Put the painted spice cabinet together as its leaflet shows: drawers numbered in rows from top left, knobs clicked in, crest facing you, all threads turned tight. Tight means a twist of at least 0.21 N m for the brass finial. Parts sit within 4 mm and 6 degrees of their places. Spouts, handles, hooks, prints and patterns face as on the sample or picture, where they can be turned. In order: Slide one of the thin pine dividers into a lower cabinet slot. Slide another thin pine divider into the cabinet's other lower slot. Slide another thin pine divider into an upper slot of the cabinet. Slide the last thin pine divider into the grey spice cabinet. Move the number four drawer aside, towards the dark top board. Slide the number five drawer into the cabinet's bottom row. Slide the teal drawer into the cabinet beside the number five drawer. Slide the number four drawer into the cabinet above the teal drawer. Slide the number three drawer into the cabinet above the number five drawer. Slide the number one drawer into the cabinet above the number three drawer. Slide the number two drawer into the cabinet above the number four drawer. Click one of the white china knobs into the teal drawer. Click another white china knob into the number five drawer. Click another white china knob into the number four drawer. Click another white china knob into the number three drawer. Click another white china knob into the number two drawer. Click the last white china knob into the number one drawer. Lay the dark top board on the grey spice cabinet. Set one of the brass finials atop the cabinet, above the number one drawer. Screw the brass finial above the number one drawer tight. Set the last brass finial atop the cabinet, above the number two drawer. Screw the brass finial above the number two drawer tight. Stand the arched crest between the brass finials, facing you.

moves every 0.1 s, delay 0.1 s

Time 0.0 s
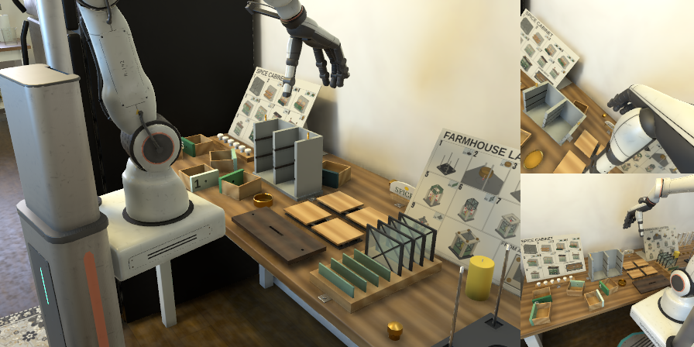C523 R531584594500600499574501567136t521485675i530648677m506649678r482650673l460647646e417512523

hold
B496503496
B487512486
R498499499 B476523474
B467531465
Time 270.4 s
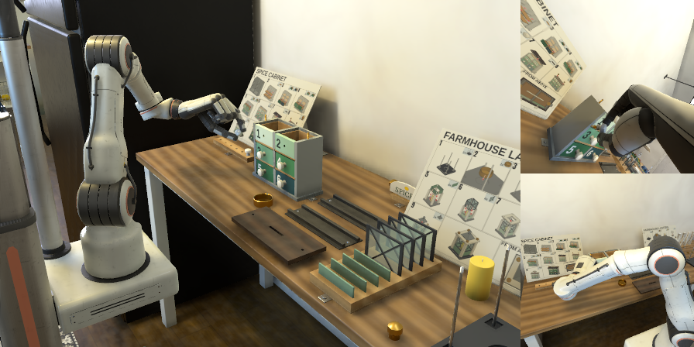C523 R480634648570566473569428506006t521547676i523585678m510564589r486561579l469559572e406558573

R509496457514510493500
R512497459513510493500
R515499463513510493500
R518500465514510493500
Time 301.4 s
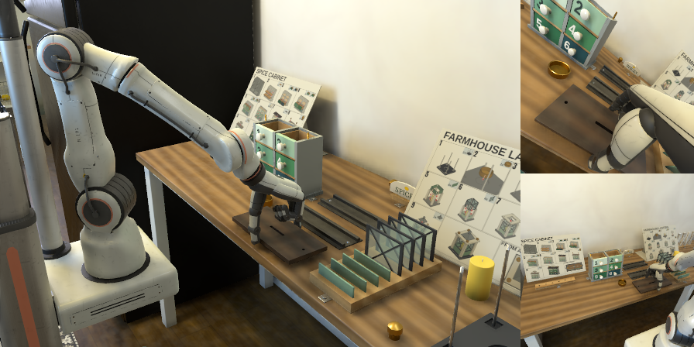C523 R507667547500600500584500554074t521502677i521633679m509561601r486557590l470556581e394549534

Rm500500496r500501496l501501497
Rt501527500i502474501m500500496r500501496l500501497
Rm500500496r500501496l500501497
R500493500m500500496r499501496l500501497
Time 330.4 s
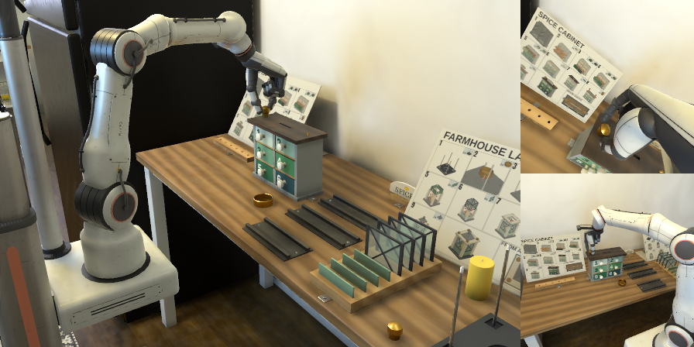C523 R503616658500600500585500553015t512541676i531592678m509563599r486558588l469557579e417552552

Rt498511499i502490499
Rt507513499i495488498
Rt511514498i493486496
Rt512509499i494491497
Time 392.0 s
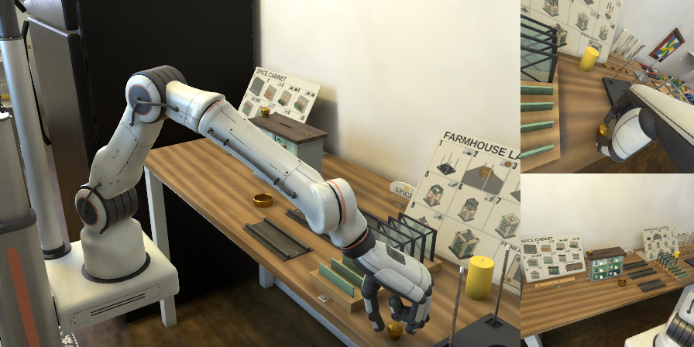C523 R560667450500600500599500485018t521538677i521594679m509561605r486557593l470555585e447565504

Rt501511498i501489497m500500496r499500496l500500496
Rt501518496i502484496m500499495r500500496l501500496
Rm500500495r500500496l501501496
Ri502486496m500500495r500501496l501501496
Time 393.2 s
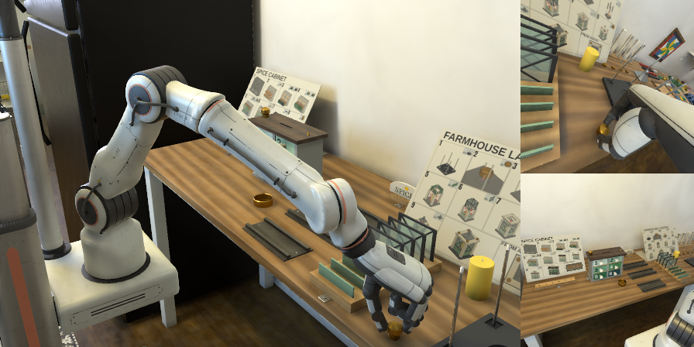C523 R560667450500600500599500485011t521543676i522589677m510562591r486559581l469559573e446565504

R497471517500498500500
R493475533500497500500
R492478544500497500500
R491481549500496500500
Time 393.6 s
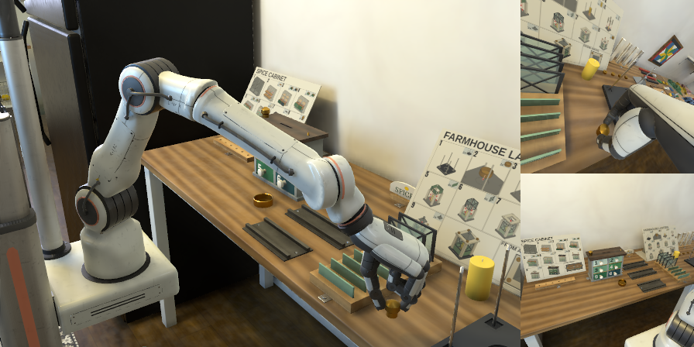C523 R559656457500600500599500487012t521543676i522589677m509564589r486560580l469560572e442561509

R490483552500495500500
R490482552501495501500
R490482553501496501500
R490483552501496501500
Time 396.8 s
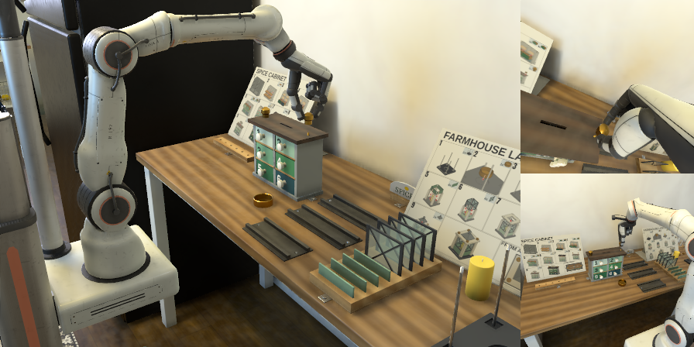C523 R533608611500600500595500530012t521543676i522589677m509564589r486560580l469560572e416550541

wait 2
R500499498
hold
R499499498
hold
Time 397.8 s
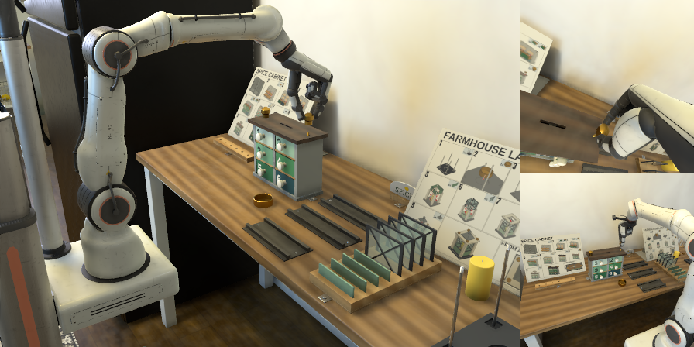C523 R533608610500600500595500530012t521543676i522589677m509564589r486560580l469560572e415550540

R499504499
R499504499
R499504499
R499504499
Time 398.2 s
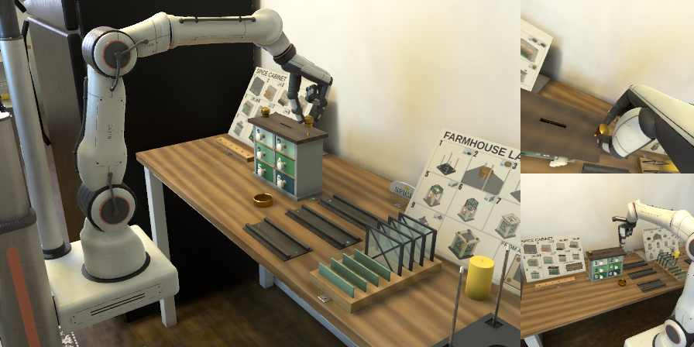C523 R533611610500600500595500530012t521543676i522589677m509564589r486560580l469560572e415550540

R499504499
R499504499
R499504499
R499505499
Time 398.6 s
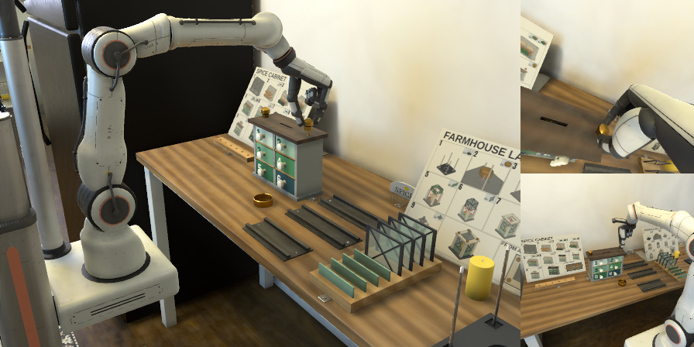C523 R533612610500600500595500530012t521543676i522589677m509564589r486560580l469560572e415550540

R499504499
R500504499
R500504499
R499504499
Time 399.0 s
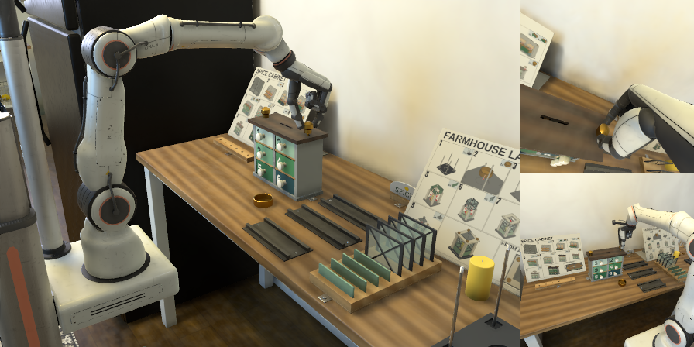C523 R533615610500600500595500530012t521543676i522589677m509564589r486560580l469560572e415550540

R499502499
hold
R499499499
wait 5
Rm500500501r500500501
Rt500502499i500498499m500500502r500499502l500499502
Rt500495500i500505500m500500504r500499503l500499503
Rt495496500i504504500r500499503
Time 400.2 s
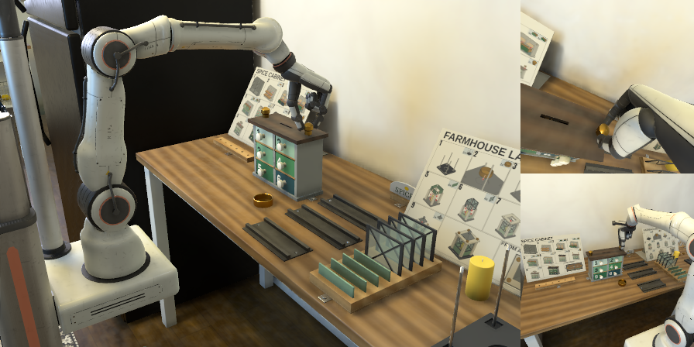C523 R533616610500600500595500530012t521543676i522589677m509564590r486560581l469559573e415550540

Rt488499500i511500500m500500504r500500503l501500502
Rt483506500i516494500l501500502
Rt484509500i515491500m500499503r500500502
Rt493510500i508491500r500499502l501499502
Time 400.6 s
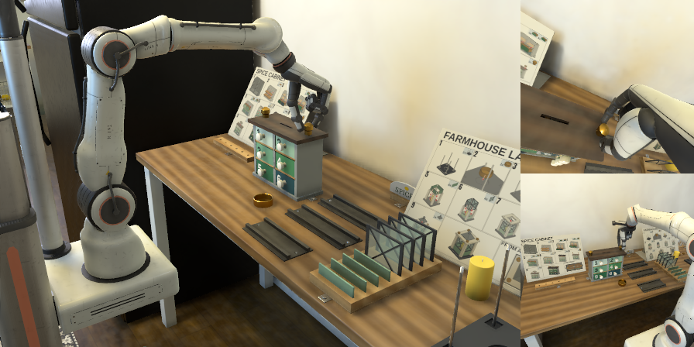C523 R533616610500600500595500530015t509541676i533590677m509564595r486559584l469559576e415550540

Rt503511499i499490498m500500502
Rt510514498i493487496r500500501
Rt511513499i493487496r500500501l500500501
Rt512507500i494490497m500500501
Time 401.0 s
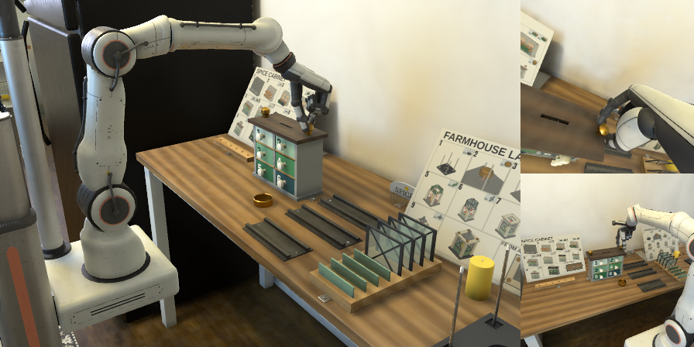C523 R533616610500600500595500530000t504552676i539581677m509563597r486558586l469557578e415550540

Rt513507499i494491496r500500501
Rt514507498i493491496
Rt514508497i493490495
Rt514510497i492489495
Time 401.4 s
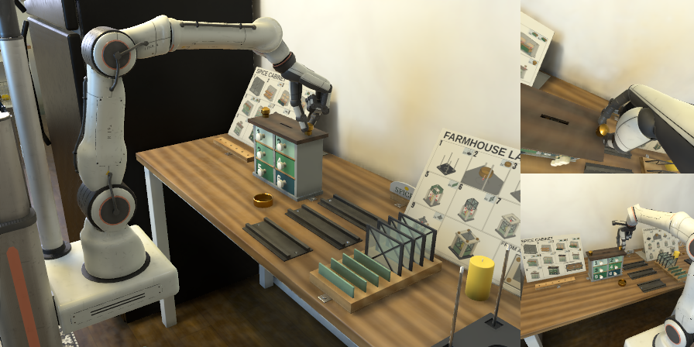C523 R533616610500600500595500530002t506550677i537583678m509563598r486559587l469558579e415550540

Rt514511496i492488495m500500501l501500501
Rt513513496i493487495r500500501
Rt512514495i496486495
hold
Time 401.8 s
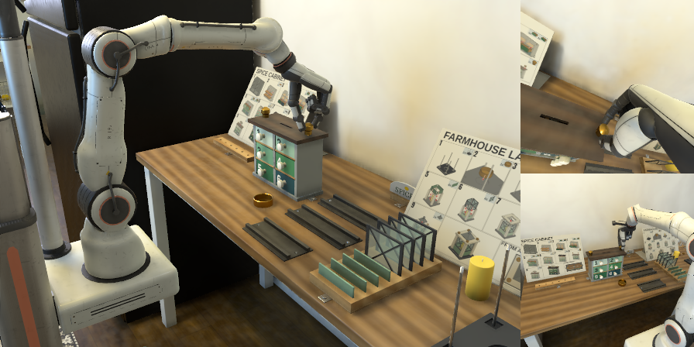C523 R533616610500600500595500530010t515544677i527588678m509563599r486559588l469557579e415550540

Rt502498500i498502500
Rt500495500i499505500
Rt498496500i502504500
Rt491499500i508501500
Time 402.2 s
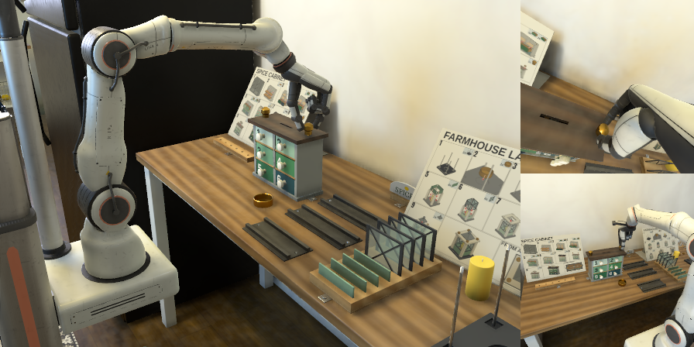C523 R533616610500600500595500530014t521541676i522591677m509563599r486559588l469557580e415550540

Rt485504500i514496500
Rt483509500i516492500
Rt489510499i511491499
Rt498511499i502491498
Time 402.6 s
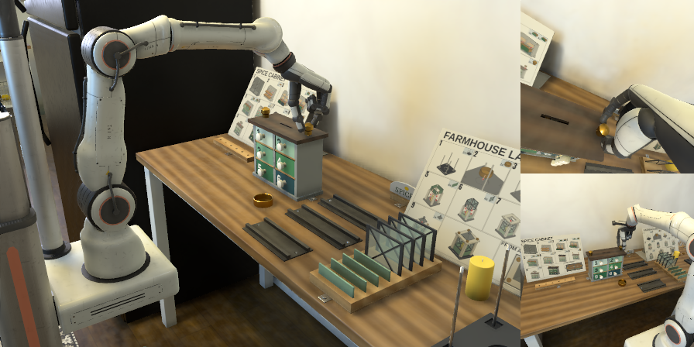C523 R533616610500600500595500530014t509542677i534590678m509563599r486559588l469557580e415550540

Rt507512499i495488497
Rt511513499i492486497
Rt512507500i494490498
Rt512507499i494491496
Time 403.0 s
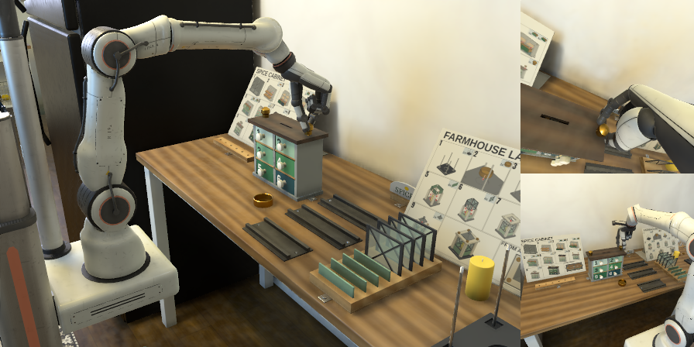C523 R533616610500600500595500530000t504552676i539581677m509563599r486559588l469557580e415550540

Rt513508498i494491495
Rt513509497i493490495
Rt514509497i493490496
Rt515510496i493489495
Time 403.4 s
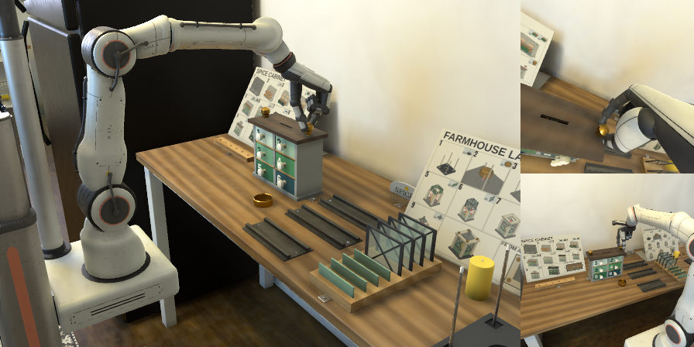C523 R533616610500600500595500530004t508549676i534584677m509563599r486559588l469557580e415550540

Rt514512496i493488495
Rt513514495i495487495
Rt510515496i497486496
Rt503499500i497501500
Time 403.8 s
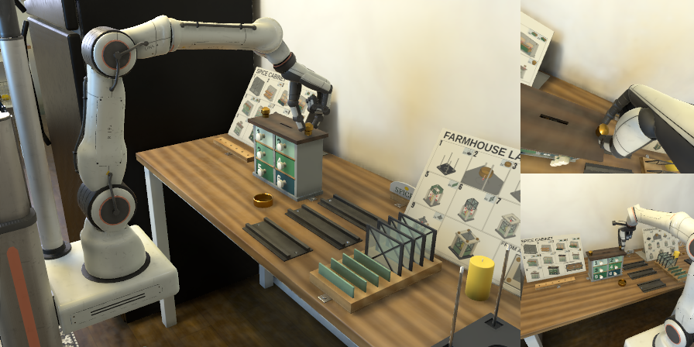C523 R533616610500600500595500530011t518544676i525588677m509563599r486559588l469557580e415550540

Rt501496500i499504500
Rt500495500i500504500
Rt495497500i505502500
Rt487502500i512498500
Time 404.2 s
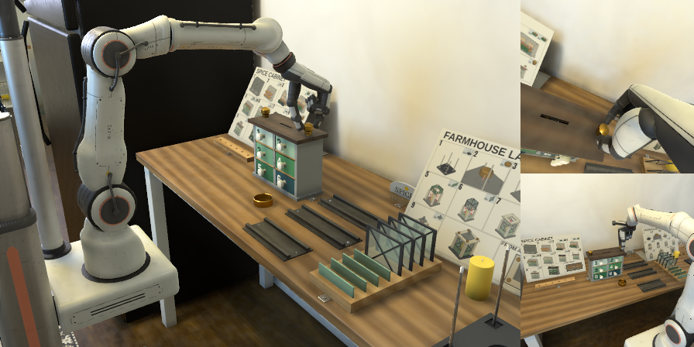C523 R533616610500600500595500530016t521540676i522592677m509563599r486559588l469557580e415550540

Rt482507500i516494500
Rt485510500i514491500
Rt495510499i506491499
Rt505512499i498489498
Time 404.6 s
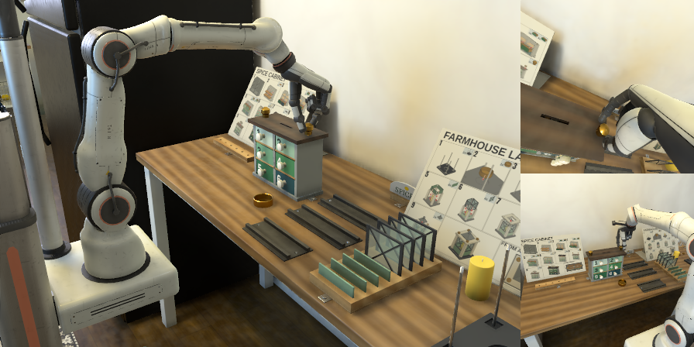C523 R533616610500600500595500530009t503545677i540587678m509563599r486559588l469557580e415550540

Rt511514498i493486496
Rt512508500i493489497
Rt512508499i494490496
Rt512508499i493491496
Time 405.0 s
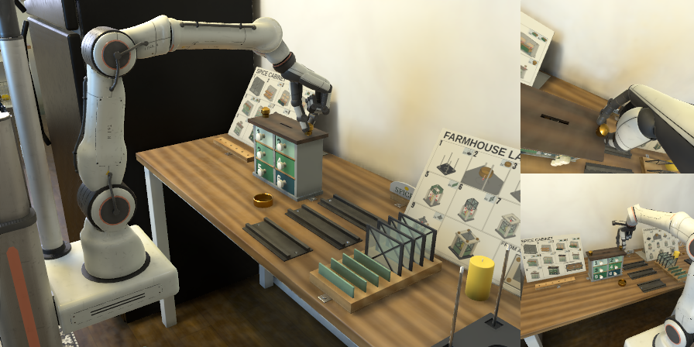C523 R533616610500600500595500530000t504552676i539581677m509563599r486559588l469557580e415550540

Rt513508498i493490496
Rt513509497i492490495
Rt514510496i492489495
R499500499t514512496i493488495
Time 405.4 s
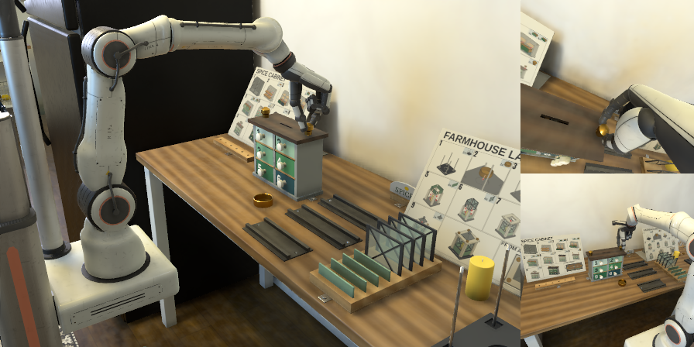C523 R533616610500600500595500530005t508548677i535584678m509563599r486559588l469557580e415550540

Rt513513495i494487495
Rt511515495
Rt504500499i496501499
Rt502497500i499503500
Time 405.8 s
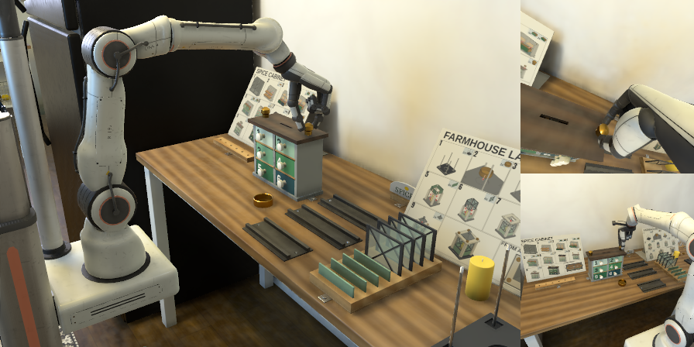C523 R533616610500600500595500530011t519543676i523588677m509563599r486559588l469557580e415550540

Rt501496500i500505500
Rt498497500i503503500
Rt490500500i509500500
Rt484505500i515495500
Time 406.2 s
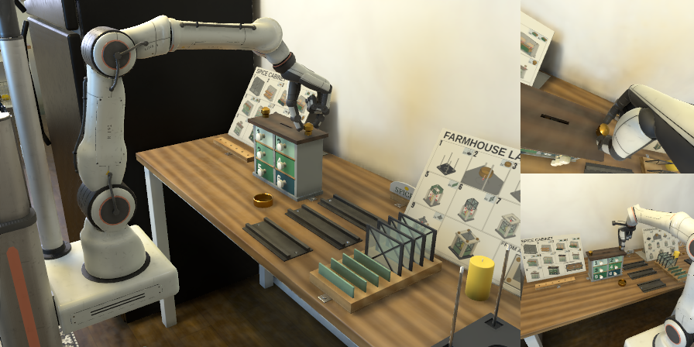C523 R533616610500600500595500530017t520540676i523593677m509563599r486559588l469557580e415550540

Rt483509500i515491500
Rt490510500i509491500
Rt500511499i500490498
Rt509513499i494487497
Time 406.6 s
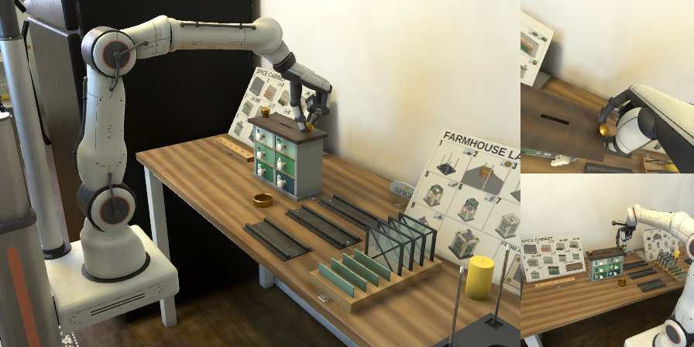C523 R533616610500600500595500530006t501547677i541585678m509563599r486559588l469557580e415550540

Rt512513498i493486496
Rt512508500i494490497
Rt512507499
Rt513507498i493491495
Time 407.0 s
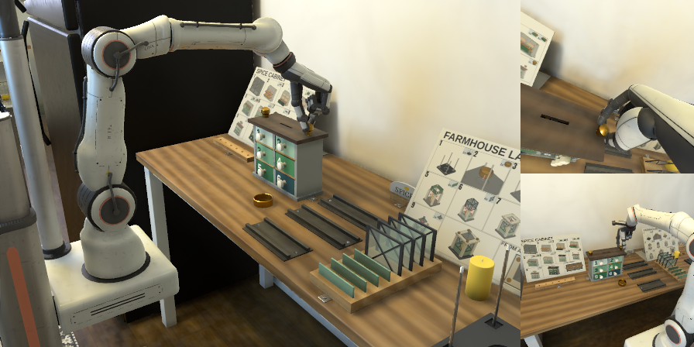C523 R533616610500600500595500530000t504552676i538581678m509563599r486559588l469557580e415550540

Rt515508497i493491495
Rt515509497i492490495
Rt515511496i493489495
Rt513513496i493487495
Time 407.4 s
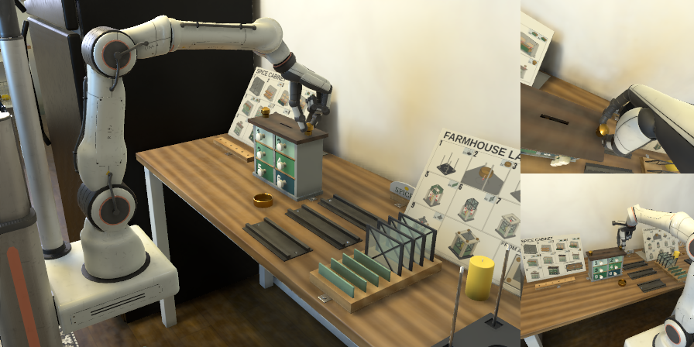C523 R533616610500600500595500530007t511547676i532586678m509563599r486559588l469557580e415550540

Rt512514495i495487495
Ri497486496
Rt503498500i498502500
Rt501495500i499505500
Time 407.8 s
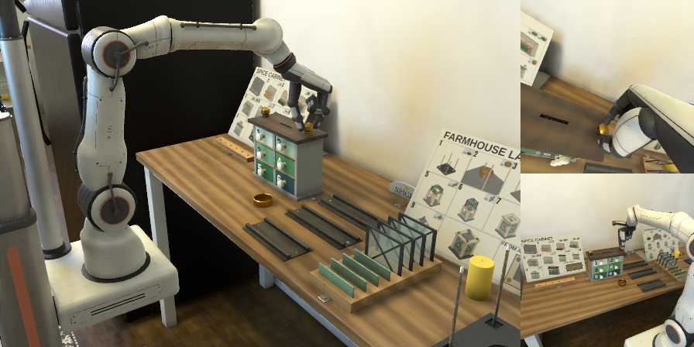C523 R533616610500600500595500530011t520544676i523588677m509563599r486559588l469557580e415550540

Rt499496500i501504500
Rt493498500i506502500
Rt486503500i513497500
Rt482508500i516493500
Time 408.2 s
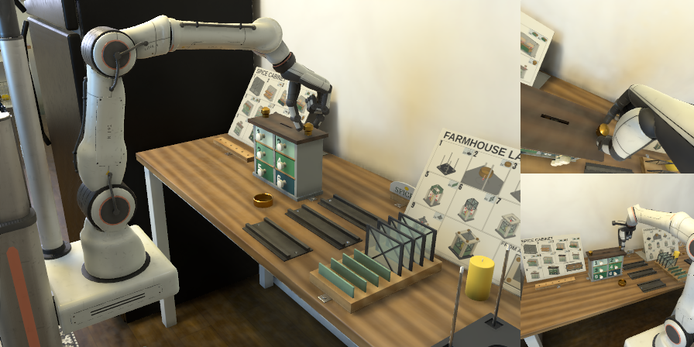C523 R533616610500600500595500530017t519539676i524593677m509563599r486559588l469557580e415550540

Rt487510500i513491500
Rt496510499i504490499
Rt506512499i496488497
Rt511514498i492486496
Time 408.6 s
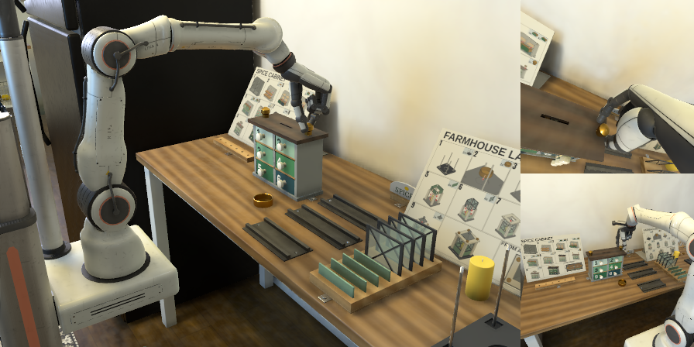C523 R533616610500600500595500530003t501549676i541583677m509563599r486559588l469557580e415550540

Rt513508500i494490497
hold
Rt513507499i494491496
Rt513508497i493491495
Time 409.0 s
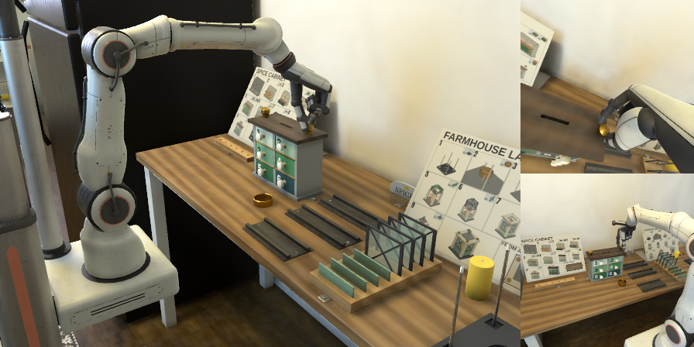C523 R533616610500600500595500530000t505551677i538581678m509563599r486559588l469557580e415550540

Rt514509497i492490495
Rt515510496i493489495
Rt515512496i493488495
Ri494487495
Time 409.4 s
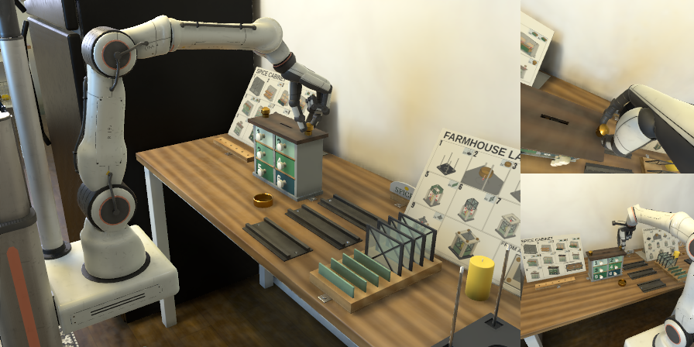C523 R533616610500600500595500530008t511546677i531587678m509563599r486559588l469557580e415550540

Rt511515496
Rt504499500i497501500
R499499500t502496499i499504500
Rt500495499i499504500
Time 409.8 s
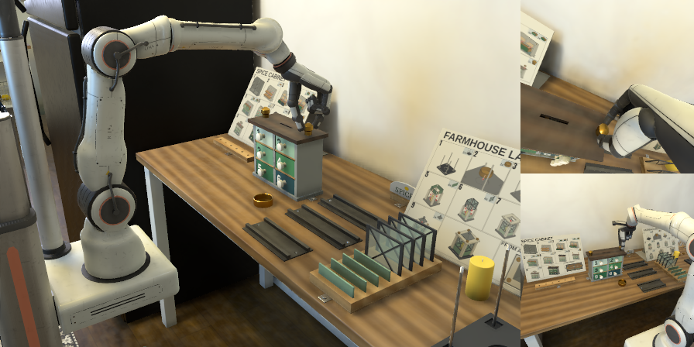C523 R533616609500600500595500530012t520543677i523589677m509563599r486559588l469557580e415550540

Rt496497500i504503500
Rt488501500i510499500
Rt483506500i515494500
Rt484510500i515491500
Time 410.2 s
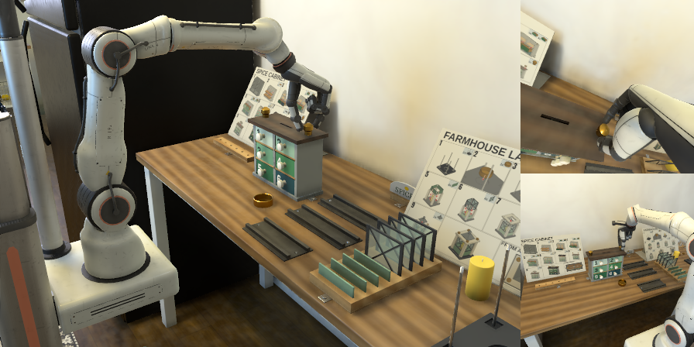C523 R533616610500600500595500530018t518539676i525593677m509563599r486559588l469557580e415550540

Rt493510500i508491499
Rt503512499i499489498
Rt510513498i493487496
Rt511513498i493487496
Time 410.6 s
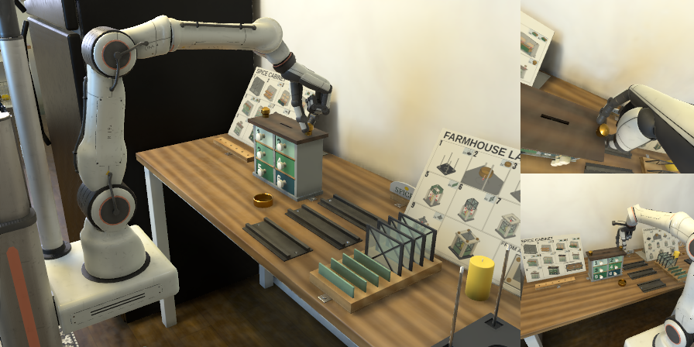C523 R533616610500600500595500530000t502551676i541581677m509563599r486559588l469557580e415550540

Rt512508500i494491497
Rt513507499
Rt514508498i494491496
Rt514509497i493491495
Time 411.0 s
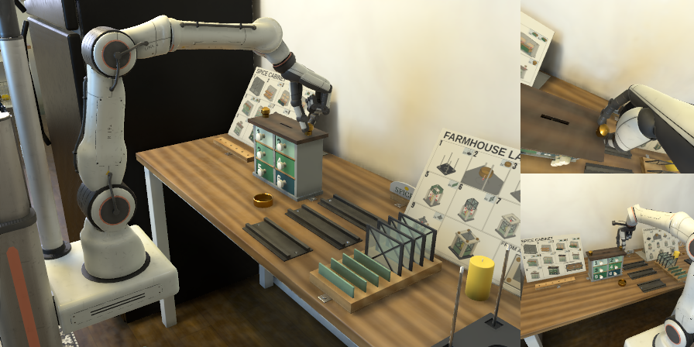C523 R533616610500600500595500530001t505550677i537582678m509563599r486559588l469557580e415550540

Rt515510497i492490495
Rt514511496i492489495
Rt513513496i493488496
Rt512515496i495487496
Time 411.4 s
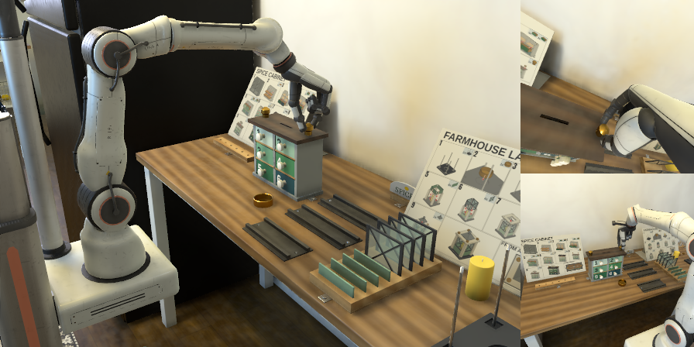C523 R533616610500600500595500530009t513545677i529587677m509563599r486559588l469557580e415550540

hold
Rt503498500i498502500
Rt501495499i499505499
Rt499496499i502504499
